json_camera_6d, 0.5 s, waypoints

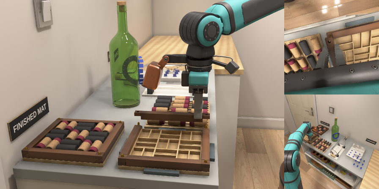R 152 49 892, 3 95 32, -19 32 -93, 17. Camera 405, -3 -95 -32
{"arm": {"position": [0.152, 0.049, 0.892], "rotation": [0.981, 0.034, -0.192, -0.193, 0.319, -0.928], "gripper": 0.017}}

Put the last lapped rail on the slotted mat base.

{"arm": {"position": [0.154, 0.068, 0.899], "rotation": [0.981, 0.028, -0.194, -0.193, 0.313, -0.930], "gripper": 0.000}}
